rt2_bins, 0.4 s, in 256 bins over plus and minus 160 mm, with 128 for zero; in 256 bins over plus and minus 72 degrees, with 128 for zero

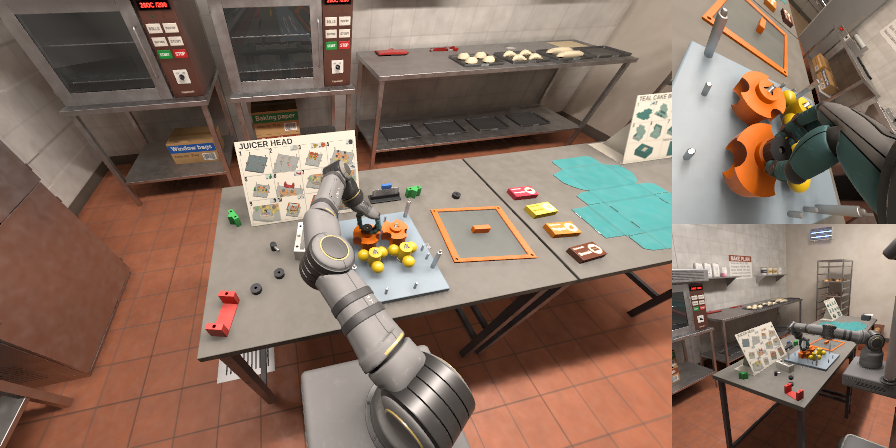R 549 -69 94, 1 1 -100, -58 -82 -2, 24, tips 10 21 104, 18 57 105, 3 57 106. Base. Head -12 47. Camera 17 143 713, 67 -14 -73, -20 -98 0

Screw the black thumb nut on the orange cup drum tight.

0 128 128 127 128 128 160 182 123 118 130 128 136 131 128 133 130 128 128 128 128 128
